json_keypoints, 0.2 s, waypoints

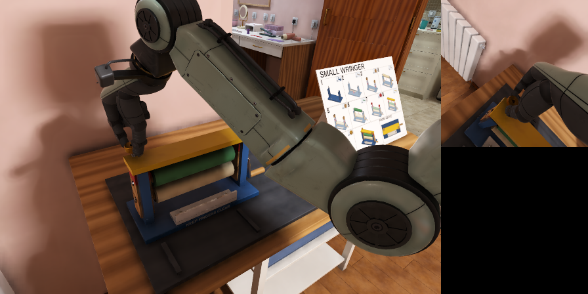R 701 277 203, 0 0 -100, 97 25 0, 14, tips 20 33 149, 21 77 150, 8 54 78, -13 51 70. Base. Camera 219 388 474, 71 -48 -51, -55 -84 2
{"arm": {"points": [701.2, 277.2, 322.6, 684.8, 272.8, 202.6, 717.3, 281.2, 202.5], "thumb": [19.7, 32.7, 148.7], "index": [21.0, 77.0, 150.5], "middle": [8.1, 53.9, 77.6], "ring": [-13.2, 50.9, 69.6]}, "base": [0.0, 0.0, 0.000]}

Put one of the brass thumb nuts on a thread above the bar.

{"arm": {"points": [701.2, 277.1, 318.1, 691.4, 274.5, 198.1, 710.7, 279.5, 198.1], "thumb": [20.4, 38.8, 147.6], "index": [21.7, 70.9, 149.1], "middle": [8.1, 54.0, 77.3], "ring": [-13.7, 51.0, 69.1]}}
